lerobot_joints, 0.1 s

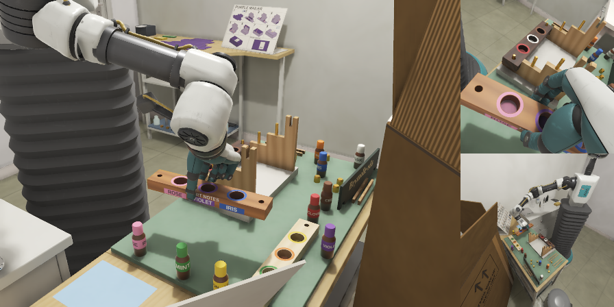R joints -9 70 67 115 -80 -80, 257 -552 137, -21 15 -97, 59 81 0, 38, tips 16 20 124, 24 73 125, 6 73 125, -10 42 57, -22 42 51. Torso joints 450. Base. Camera 175 -1184 513, 20 88 -43, 98 -22 0
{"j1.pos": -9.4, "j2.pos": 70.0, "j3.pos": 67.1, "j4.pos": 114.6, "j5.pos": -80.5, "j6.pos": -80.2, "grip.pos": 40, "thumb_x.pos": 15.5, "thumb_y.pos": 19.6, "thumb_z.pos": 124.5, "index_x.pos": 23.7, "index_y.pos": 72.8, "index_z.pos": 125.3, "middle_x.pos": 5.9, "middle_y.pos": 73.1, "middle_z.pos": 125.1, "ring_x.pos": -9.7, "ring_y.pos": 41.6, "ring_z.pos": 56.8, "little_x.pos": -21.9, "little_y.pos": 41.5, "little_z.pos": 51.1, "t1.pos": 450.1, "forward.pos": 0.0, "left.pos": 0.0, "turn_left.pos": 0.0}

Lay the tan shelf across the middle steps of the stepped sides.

{"j1.pos": -6.2, "j2.pos": 73.4, "j3.pos": 69.6, "j4.pos": 116.4, "j5.pos": -78.5, "j6.pos": -70.3, "grip.pos": 25, "thumb_x.pos": 17.4, "thumb_y.pos": 43.8, "thumb_z.pos": 118.5, "index_x.pos": 22.3, "index_y.pos": 59.0, "index_z.pos": 122.4, "middle_x.pos": 5.9, "middle_y.pos": 61.3, "middle_z.pos": 121.7, "ring_x.pos": -9.8, "ring_y.pos": 42.1, "ring_z.pos": 56.3, "little_x.pos": -21.3, "little_y.pos": 40.8, "little_z.pos": 51.4, "t1.pos": 450.1, "forward.pos": 0.0, "left.pos": 0.0, "turn_left.pos": 0.0}
